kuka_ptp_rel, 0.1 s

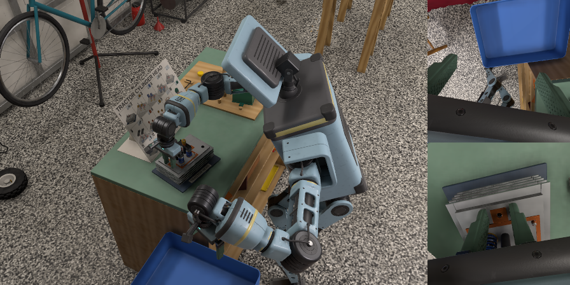R joints 111 0 -89 61 86 -89 8, 567 30 92, 0 0 -100, 79 -61 0, 30. L joints 96 87 -46 107 97 -115 65, 374 512 257, 0 0 -100, 70 -72 0, 110. Torso joints 425. Base. Camera 277 1221 1399, 6 -71 -70, -100 -5 -4

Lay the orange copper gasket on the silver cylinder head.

R: GRIP(31.5)
